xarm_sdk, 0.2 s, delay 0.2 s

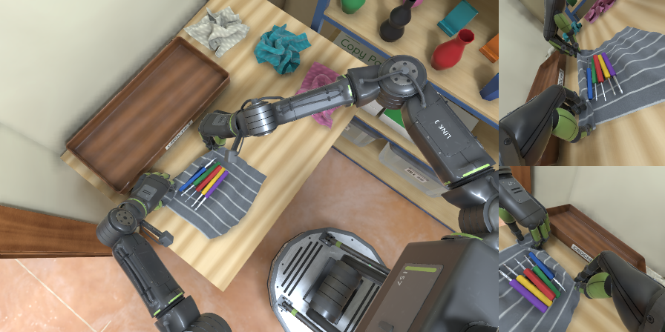R 617 -79 58, -2 21 -98, 99 17 2, 0, tips 15 39 126, 21 51 126, 4 48 126, -13 47 122, -27 49 110. L 647 104 16, 7 -2 -100, -20 98 -4, 28, tips 15 -25 125, 21 -68 125, 4 -68 126, -13 -66 122, -28 -68 109. Base. Camera 375 97 933, 14 -21 -97, -81 -59 1
right.set_servo_cartesian([617.0, -78.9, 57.8, 178.8, -12.0, 99.9])
right.set_gripper_position(0)
right.move_thumb(15.0, 39.4, 125.6)
right.move_index(21.3, 51.5, 126.0)
right.move_middle(4.0, 48.3, 126.2)
right.move_ring(-12.8, 46.7, 122.0)
right.move_little(-27.4, 49.4, 109.6)
left.set_servo_cartesian([647.4, 104.0, 16.3, -177.8, 3.9, -168.2])
left.set_gripper_position(249)
left.move_thumb(14.9, -25.0, 124.6)
left.move_index(21.1, -68.4, 125.4)
left.move_middle(3.6, -67.9, 125.6)
left.move_ring(-12.9, -66.3, 121.7)
left.move_little(-28.0, -68.4, 109.4)
base.move(0.0, 0.0, 0.0)

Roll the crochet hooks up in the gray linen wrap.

right.set_servo_cartesian([617.3, -79.0, 57.6, 178.8, -11.9, 99.9])
right.move_thumb(16.2, 58.6, 118.9)
right.move_index(19.8, 40.9, 122.4)
right.move_middle(4.5, 43.2, 123.5)
right.move_ring(-12.8, 46.6, 122.0)
right.move_little(-27.4, 50.2, 109.5)
left.set_servo_cartesian([648.7, 99.4, 13.7, -177.4, 4.0, -168.1])
left.set_gripper_position(50)
left.move_thumb(15.8, -41.2, 120.3)
left.move_index(21.1, -60.8, 123.2)
left.move_middle(3.7, -62.4, 123.5)
left.move_ring(-12.9, -62.0, 121.7)
left.move_little(-28.0, -63.9, 109.4)
base.move(0.0, -0.1, 0.0)
